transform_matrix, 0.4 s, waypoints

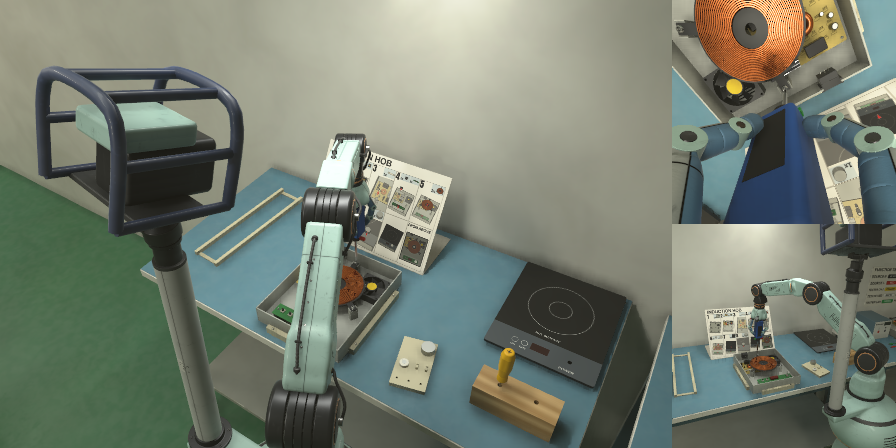R 588 271 198, 1 -1 -100, 87 49 0, 41, tips 0 -28 146, 22 13 145, -27 16 146. Base. Camera -406 -379 1201, 62 45 -64, 55 -83 -4
matrix: -0.493 0.870 0.011 0.588 0.870 0.493 -0.015 0.271 -0.019 0.003 -1.000 0.198; gripper: 0.041; thumb: 0.000 -0.028 0.146; index: 0.022 0.013 0.145; middle: -0.027 0.016 0.146
base: 0.000 0.000 0.000

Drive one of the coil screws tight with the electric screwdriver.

matrix: -0.493 0.870 0.006 0.588 0.870 0.493 -0.016 0.272 -0.017 -0.003 -1.000 0.188; gripper: 0.026; thumb: 0.000 -0.010 0.139; index: 0.003 0.001 0.135; middle: -0.004 0.002 0.136
